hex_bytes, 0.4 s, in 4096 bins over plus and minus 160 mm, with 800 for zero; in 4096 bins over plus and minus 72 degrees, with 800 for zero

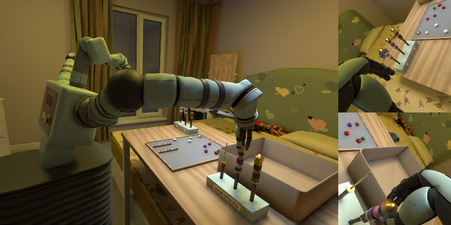R 246 237 540, 0 100 0, 65 0 76, 20, tips 13 24 104, 18 57 105, 3 56 105. L -238 132 1264, 0 100 0, -100 0 -4, 81, tips 13 10 103, 18 -89 104, 3 -90 105. Base. Camera 1209, 1 23 97, 100 -5 0

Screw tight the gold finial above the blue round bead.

7F980480C80B7F9C42F1A8018107FD8037EF7FF7FD7E67FD8018077FE800800800000800800800800800800800800800800800800
